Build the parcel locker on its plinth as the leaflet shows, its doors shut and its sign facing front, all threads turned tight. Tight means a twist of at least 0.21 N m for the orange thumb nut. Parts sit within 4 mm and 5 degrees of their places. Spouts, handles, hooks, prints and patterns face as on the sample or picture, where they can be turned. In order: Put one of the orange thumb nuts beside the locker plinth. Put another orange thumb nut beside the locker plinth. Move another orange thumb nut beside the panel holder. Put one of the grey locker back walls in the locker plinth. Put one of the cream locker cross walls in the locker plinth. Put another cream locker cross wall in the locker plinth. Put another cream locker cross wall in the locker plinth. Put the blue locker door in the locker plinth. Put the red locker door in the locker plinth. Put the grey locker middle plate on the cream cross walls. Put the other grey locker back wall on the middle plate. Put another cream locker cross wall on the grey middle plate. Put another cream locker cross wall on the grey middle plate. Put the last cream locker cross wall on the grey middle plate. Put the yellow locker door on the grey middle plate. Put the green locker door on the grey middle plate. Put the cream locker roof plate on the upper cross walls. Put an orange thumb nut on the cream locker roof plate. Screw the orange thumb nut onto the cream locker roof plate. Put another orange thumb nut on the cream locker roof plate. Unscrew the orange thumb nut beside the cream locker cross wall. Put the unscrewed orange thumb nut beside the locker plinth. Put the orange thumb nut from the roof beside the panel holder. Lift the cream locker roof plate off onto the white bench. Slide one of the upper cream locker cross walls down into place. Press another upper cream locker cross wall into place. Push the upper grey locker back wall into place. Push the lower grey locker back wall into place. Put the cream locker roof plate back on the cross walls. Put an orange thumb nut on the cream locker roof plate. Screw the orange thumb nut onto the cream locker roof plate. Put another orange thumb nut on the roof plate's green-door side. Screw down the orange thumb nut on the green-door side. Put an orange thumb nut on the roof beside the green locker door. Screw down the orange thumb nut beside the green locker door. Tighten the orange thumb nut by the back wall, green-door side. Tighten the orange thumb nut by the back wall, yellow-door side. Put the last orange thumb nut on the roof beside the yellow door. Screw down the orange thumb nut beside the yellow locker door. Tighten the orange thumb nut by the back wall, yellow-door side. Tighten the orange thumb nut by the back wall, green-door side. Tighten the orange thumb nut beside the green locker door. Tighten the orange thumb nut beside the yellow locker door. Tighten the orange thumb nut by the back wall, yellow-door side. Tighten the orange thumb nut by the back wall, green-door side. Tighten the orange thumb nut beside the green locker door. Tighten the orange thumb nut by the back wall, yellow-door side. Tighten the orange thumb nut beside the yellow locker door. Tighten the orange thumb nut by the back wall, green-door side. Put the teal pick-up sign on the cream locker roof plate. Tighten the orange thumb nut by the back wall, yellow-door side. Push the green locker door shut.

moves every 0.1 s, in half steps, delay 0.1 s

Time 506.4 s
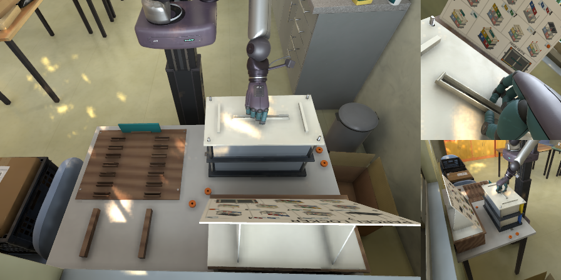C556 R537673388502600496494496400007t517531607i518561609m506545562r490543556l478542551e536554473

Rt500492500i499509499m500499505r500498504l500498504
Rt500497499i499506498m500498507r500499504l500499503
Rt500500499i499503498m500499508r500498507l501498506
R498496502i500499499m500500506r500500504
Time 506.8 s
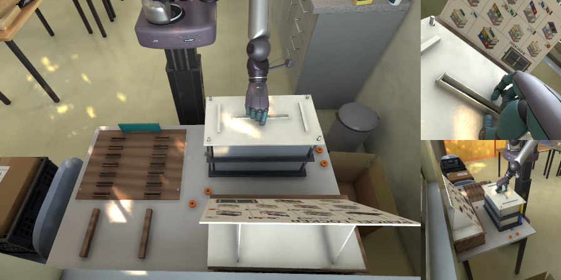C556 R537673388502600496494496400017t517524607i517569608m506544568r490542559l478541554e536554473

R498480502i500499500m500500505r500500503l500500503
R498460502r500500502l500500502
R498440500r500500502l500500502
R496428500t500501500
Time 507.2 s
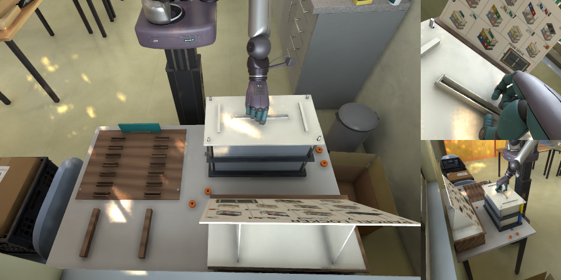C556 R537669388502600496494496400015t517526606i517568608m506543574r490541564l478540558e534550476

R498430500r500500502
R498442502r500499501
R496466502r500499501
R498484500
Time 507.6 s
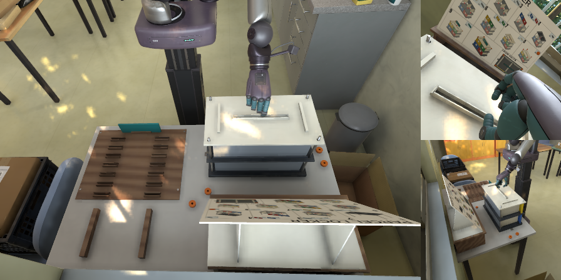C556 R537658388502600496494496400015t517526606i517568608m506543574r490541566l478540559e530544480

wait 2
R498498500
hold
Rt501499501i500501502m500500501
Rt501494509i500508511m499501512
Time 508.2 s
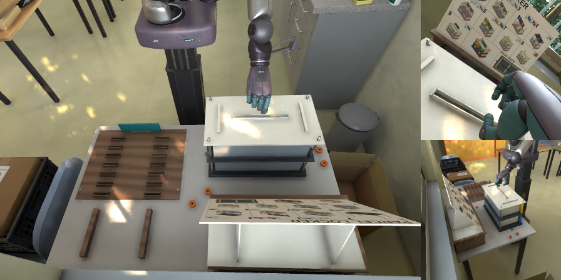C556 R537657388502600496494496400015t517526606i517568608m506543574r490540566l478540559e530544480

Rt501480517i500523517m498514535
Rt499470516i504532514m499544548
Rt500470508i505525506m501558537
Rt498480500i506511500
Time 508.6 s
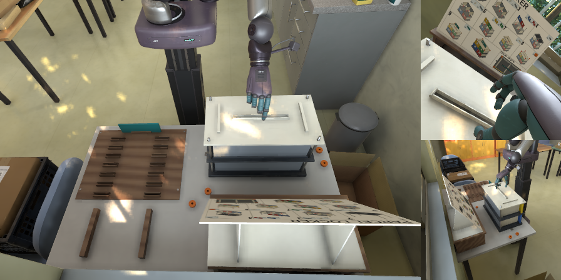C556 R537657388502600496494496400078t517497625i520601626m505581624r490540566l478540559e530544480

Rt498490498i504505498m502526501
Ri502504499
Ri501503499
Rm500501500
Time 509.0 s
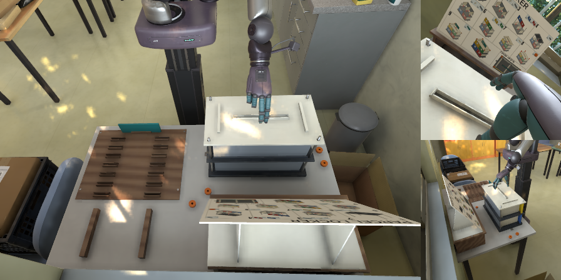C556 R537657388502600496494496400096t515488623i524606624m507606625r490540566l478540559e530544480

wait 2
B500501500
B501507500
B501515500
B502525500
B503534500
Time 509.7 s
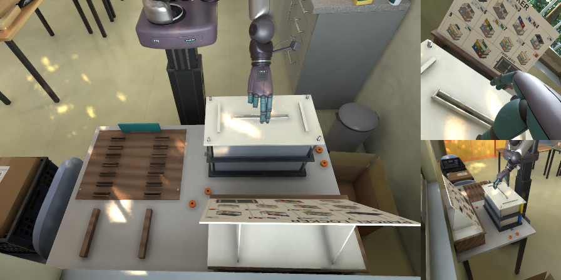C556 R540657388502600496494496400096t515488623i524606624m507606625r490540566l478540559e535544479

B504542500
B505548500
B505552501
B506556501
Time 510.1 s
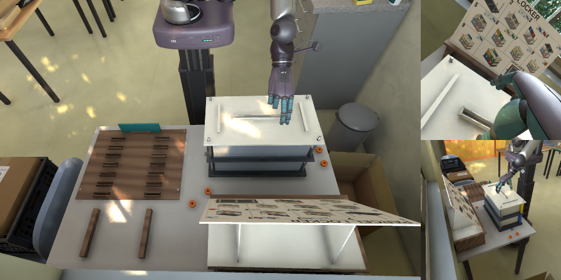C556 R559657386502600496494496400096t515488623i524606624m507606625r490540566l478540559e555544477

B506559500
B506561500
B505560500
B505559501
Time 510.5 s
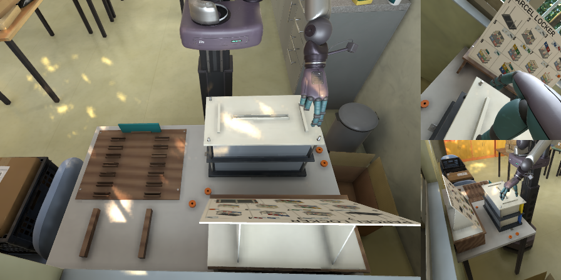C556 R584657382502600496494496400096t515488623i524606624m507606625r490540566l478540559e580544473

B505555500
B505551500
B505545500
B504538501
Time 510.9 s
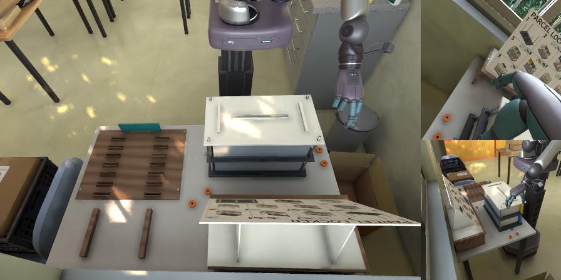C556 R607657379502600496494496400096t515488623i524606624m507606625r490540566l478540559e601544470

B503530500
B502521500
B501512500
hold
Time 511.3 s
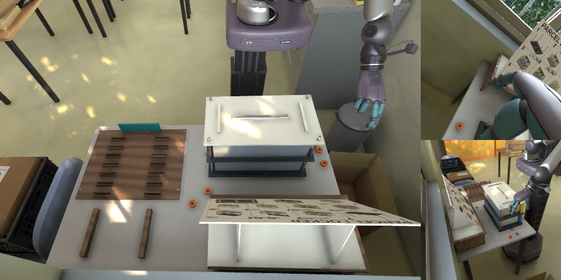C556 R619657378502600496494496400096t515488623i524606624m507606625r490540566l478540559e611543469

hold
hold
hold
hold
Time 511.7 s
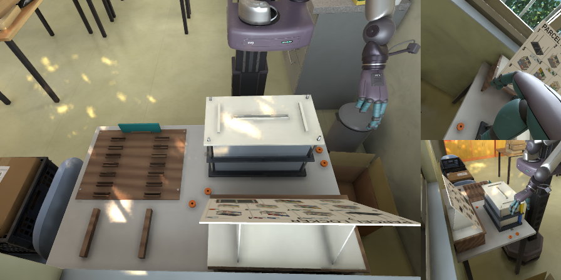C556 R618657378502600496494496400096t515488623i524606624m507606625r490540566l478540559e611544469

hold
hold
hold
hold
hold
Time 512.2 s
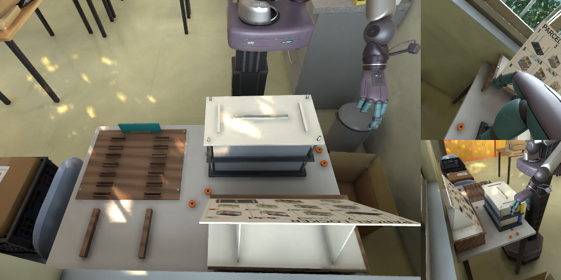C556 R619657378502600496494496400096t515488623i524606624m507606625r490540566l478540559e611544469

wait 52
Re498496494
hold
Re496488486
hold
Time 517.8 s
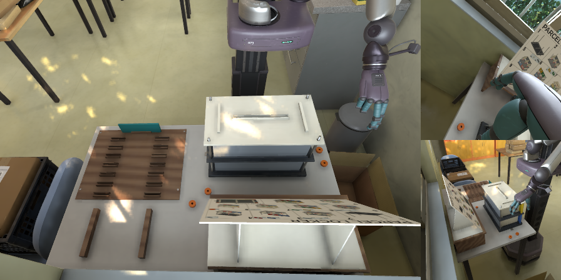C556 R619657378502600496494496400096t515488623i524606624m507606625r490540566l478540559e611543468

Re496488486
hold
Re494490486
hold
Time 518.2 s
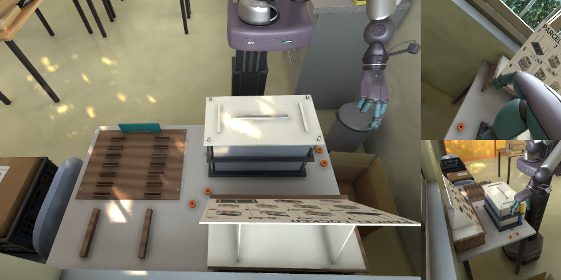C556 R619657378502600496494496400096t515488623i524606624m507606625r490540566l478540559e610541466

Re494488486
hold
Re494488486
hold
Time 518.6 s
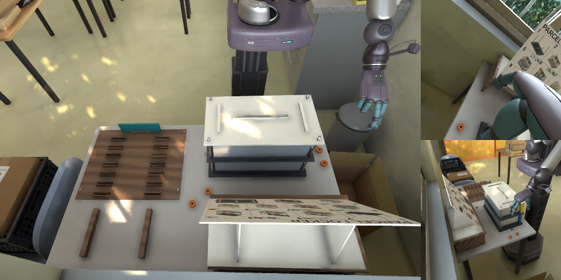C556 R619657378502600496494496400096t515488623i524606624m507606625r490540566l478540559e609539464

Rt500502501i500499501m500498500e494488482
R498514504500504500500t500517501i500484501m500487500
R498538508500508500500i500485501
R500572514502516500500t500513501i500489500m500488500
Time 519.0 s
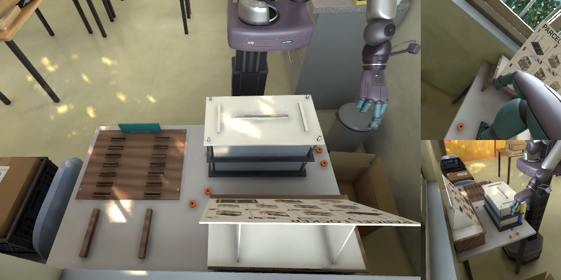C556 R619658378502600496493496400088t515495624i524596626m507599625r490540566l478540559e610540462

R502598518502522500500i500491499m500488500e548584497
R502618522502526500500t500507499i500488500m500488500e550598491
R500628524502528500500t500500498i500488500m500488500e548606489
R500630524502530500500t500506499i500488500m500488500e542608487
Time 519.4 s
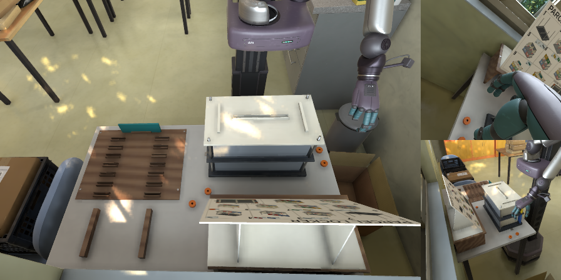C556 R619675381501600497481497402061t515507625i524582625m507584625r490540566l478540559e618555462

R498632524502530500500t500508499i500493500m500488500
R492628524502530500500t500509500i500495500m500495500
R480622524504528500500t500511500i500496500m500496500
R464608521504526500500t500503500m500498500
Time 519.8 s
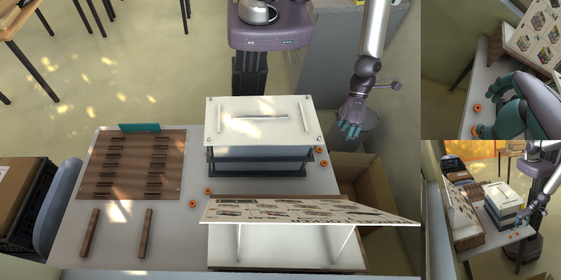C556 R619697385500600498464498407042t515515624i524573625m507572625r490540566l478540559e624573459

R450592517502524500500t501516497i499490498m499490497r500500498l501500499
R442580515502520500500t500504499i500498499m500498499r499500500l501500501
R442572513502518500500t501518496i499493498m500493498r500500498l501500499
R452566509502514500500t499497501i501505501m500505502r500500501l500500501
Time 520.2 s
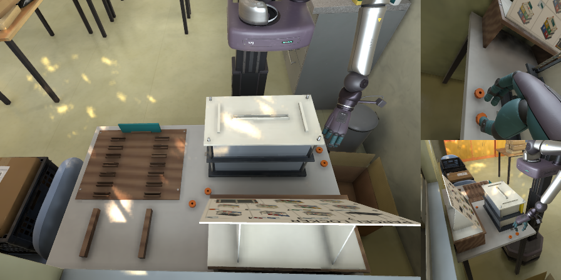C556 R612712388500600499453499412024t516526623i523565624m506566623r490540565l479540559e625584458

R468560505
R484544504
R492526502t500496501
hold
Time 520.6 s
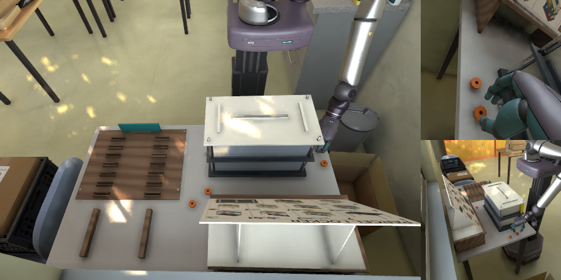C556 R606723389500600500447500415031t515524624i524570625m506570625r490540566l479539559e625595456

hold
hold
R498500500
R500510500
R500522500
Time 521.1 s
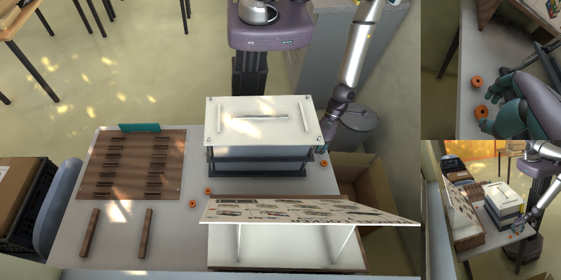C556 R606724389500600500447500415033t515523624i524570625m506570625r490540566l479539559e625595456

R500530502
R500530502
R498522502
hold
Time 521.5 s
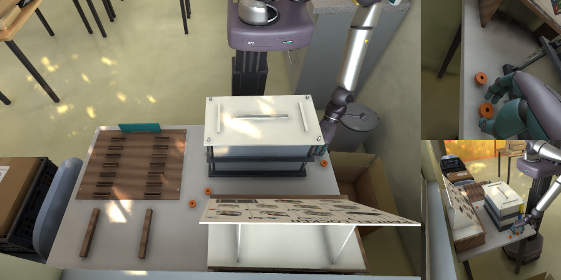C556 R606729389500600500447500415033t515523624i524570625m506570625r490540566l479539559e624600456

R498502500
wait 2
Rt500506500i500496500m500495500
hold
Rt500506500i500496500m500495500
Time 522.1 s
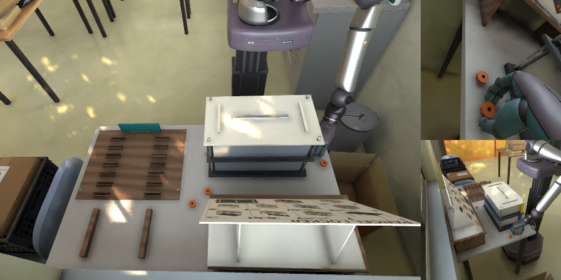C556 R606729389500600500447500415026t515527624i524567625m506567625r490540566l479539559e624600456

Rt500505500i500496500m500495500
Rt500499500i500496500m500499500
Ri500498500
Rt501508498i499498499m500496498r500500499
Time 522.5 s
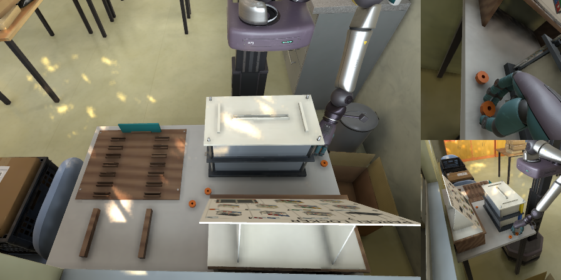C556 R606729389500600500447500415024t515526625i524564625m506566626r490540566l479539559e624600456

Rt502516496i499496499m500493498r500500497l500500497
Rm500494498l501500497
Rm500493498r500500497
Rt500512497i499495498m500493497r500500497l501501498
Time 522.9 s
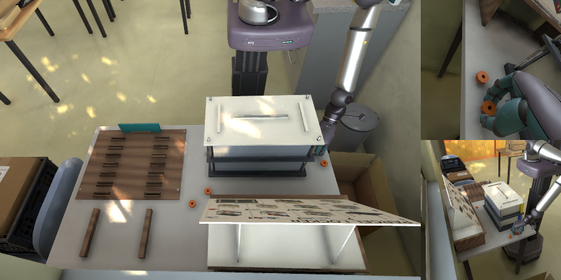C556 R606729389500600500447500415021t515530624i524565626m506565626r490540563l479540557e624600456

Rl500500498e498508512
Rr500500497l500500498e498512520
Rr500500497l500500498e495520530
Re495518530
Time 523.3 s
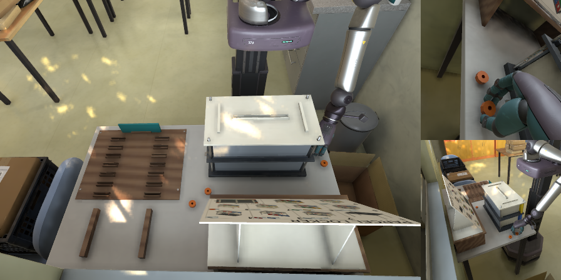C556 R606729389500600500447500415021t515529624i524565625m506565625r490540560l479540554e624602459

Rr500501497l500501498e493522534
Re493520532
Re493520530
Ri499496499r500501499l500501498e491522532
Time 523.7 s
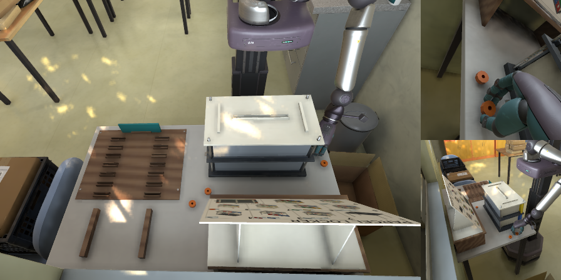C556 R606729389500600500447500415021t515529624i524564625m506565625r490541557l478541552e623605464

R500494500e491520532
R498474500e500488518
R500450500r499501499
R510428496500492500500
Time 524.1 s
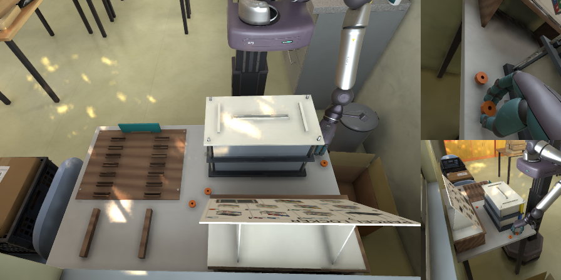C556 R606727389500600500447500415021t515529624i523565625m506565625r490542556l478542551e622607468

R520420492500480500500
R532418489500462500500
R540418485500444500500
R540416479500430500500
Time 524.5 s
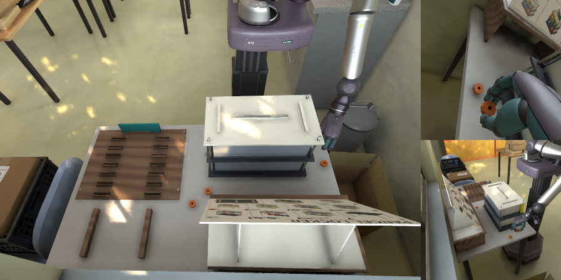C556 R611712387500600500464500407021t515529624i523565625m506565625r490542556l478542551e624591468

R532410475500422500500t501513496i500495499r500501500
R514400472500414500500t501514496m499492497
R495392470500406498500t501516496i499494499m499491497
R473386470500400498500t501517495i499493498m500490496
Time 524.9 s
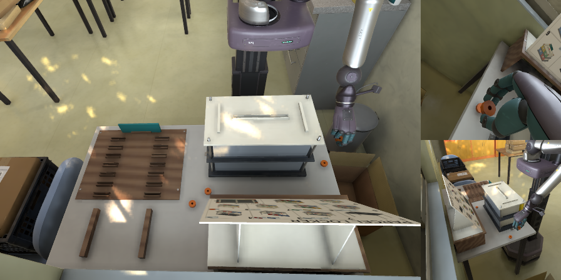C556 R615696382499600500512500401020t515530624i524565625m506565625r490543556l478542551e623573458

R456384471500398498500
R444386471500398498500e458406383
R439388469500398498500e452420387
R431394467502396498500e450436389
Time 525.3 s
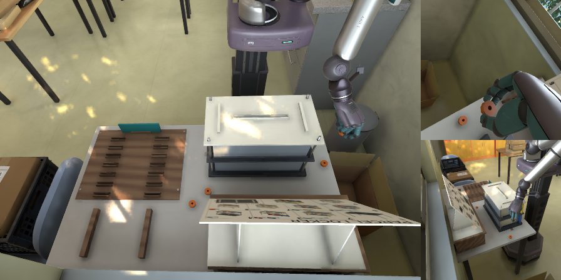C556 R607677377500600499566500424020t515530624i524564625m507565625r490543556l478542551e617556439

R425398465502396500500
R419406461502396500500
R413416457502398500500e448482397
R405438452502400500500e452510393
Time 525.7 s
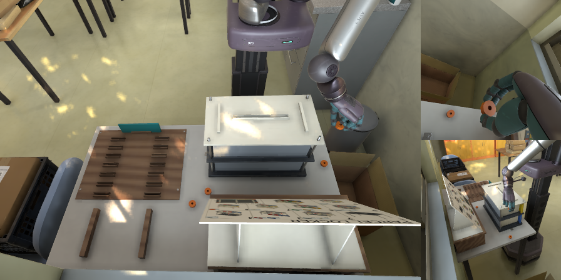C556 R595661370500600499597500475020t515530624i524564625m507565625r490543556l478542551e608548421

R405466454502408500500e458534395
R425500465502432500500
R450522477500456500500
R476524492
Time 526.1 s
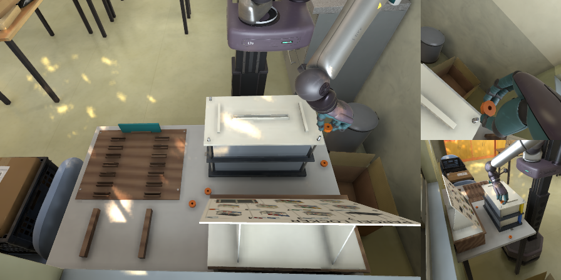C556 R582658364500600500598500519020t515530624i524564625m507565625r490543556l478542551e602554406

Rt501511497i499496499m499492497
hold
hold
hold
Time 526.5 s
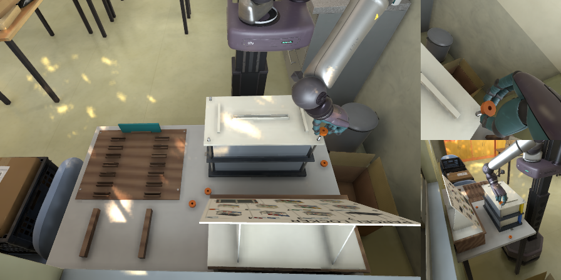C556 R581660364500600500597500522021t515529624i524564625m506565625r490543556l478542551e602556405

R498502500
R498506500
R496510500
R496512502
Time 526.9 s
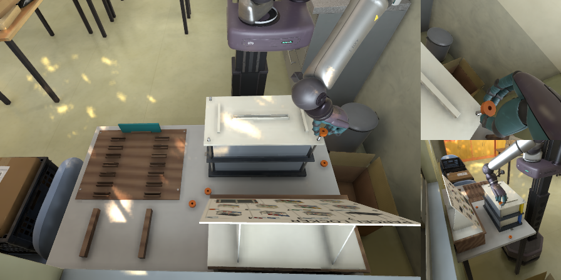C556 R581661363500600500597500522021t515529624i524564625m506565625r490543556l478542551e602556404

R496514502
R498514502
R498514502
R498514502
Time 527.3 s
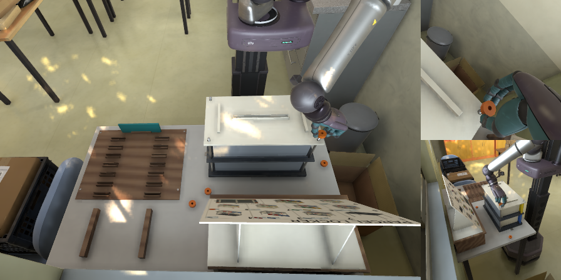C556 R581664363500600500598500522021t515529624i524564625m506565625r490543556l478542551e602558403

R498514502
R498512502
R498512502
R498512502500500500500
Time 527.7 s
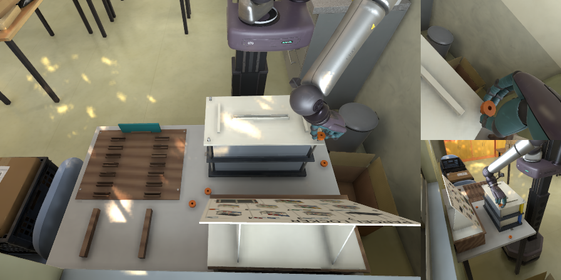C556 R581666363500600500597500522021t515529624i524564625m506565625r490543556l478542551e602559402

R498512502
R498508502
Rt500512497m500493498
Rt500514496i499495499m500492498
Rt500516495i499494498m500491497
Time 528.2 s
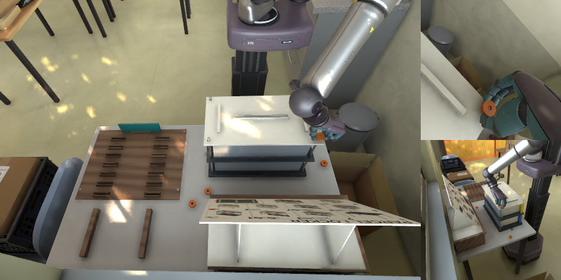C556 R581667363500600500597500522020t515530624i524564625m506565625r490543556l478542551e602560402

R498498502t501517494i499493498
Rt500517495
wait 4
R498500502500510500500t500512497i499496499m500493497
R500500502500528500500
R500500502500564500500
R500500500500596500500t500513496e507466530
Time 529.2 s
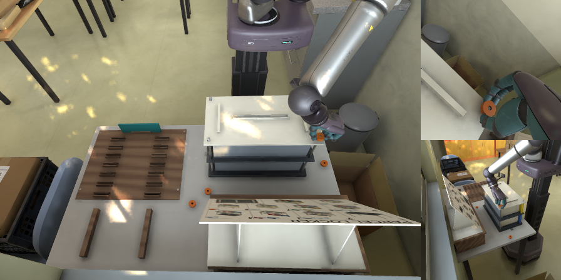C556 R581668363500600500600500508021t515529624i524564625m507565625r490543556l478542551e602559403

R500500500500620500500t500515496i499495499m499492498
R500500500500628500500t501517495i499494499m499491497e523456562
R498498500498632500500t501519494i499494498
R498500500498632500500t501520494e532460591
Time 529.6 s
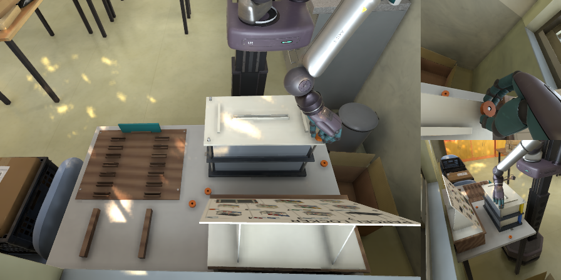C556 R582668363500600500581500441020t515529624i524563625m506564625r490543556l478542551e604551411

R498500500498634500500
R496500500500634500500e532470605
R496498500500634500500
R496500500500634500500
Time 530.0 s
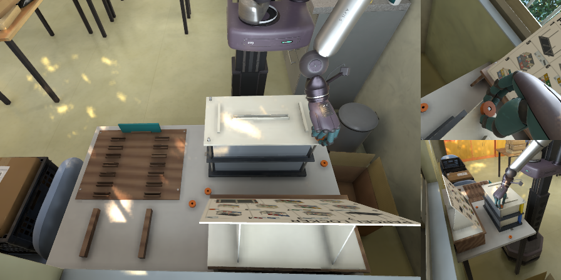C556 R582668363500600500517500401020t515529625i524563624m506564625r490543556l478542551e609545427

R496500500500634502500
R496500500500634502500
R496500500500632502500e529534545
R496500502500632500500
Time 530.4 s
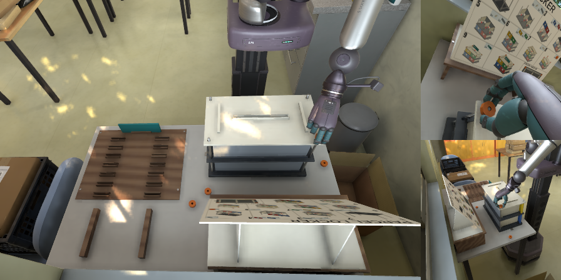C556 R582668363500600500444500417020t515529625i524563624m506564625r490543556l478542551e613547439

R496500502500632500500
R496500502500634502500
R496500502502634502500
R496500502502634502500
